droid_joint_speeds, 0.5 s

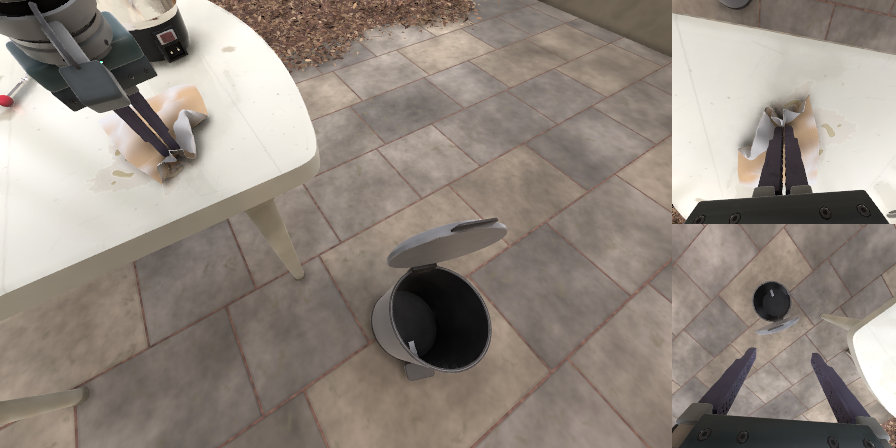R joints 89 32 -69 88 -91 111 -124, 374 -149 1035, 0 0 -100, 0 100 0, 80. L joints 68 59 -99 99 60 -67 109, 338 310 798, 12 18 -98, -86 51 -1, 3. Torso joints 560. Camera 162 16 1026, 45 12 -89, 25 -97 0

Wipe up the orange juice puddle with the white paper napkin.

[0.00, 0.00, 0.00, 0.00, 0.00, 0.00, 0.00, 0.00, -0.10, 0.44, -0.03, 0.29, -0.11, 0.15, -0.08, 0.99, 0.000]
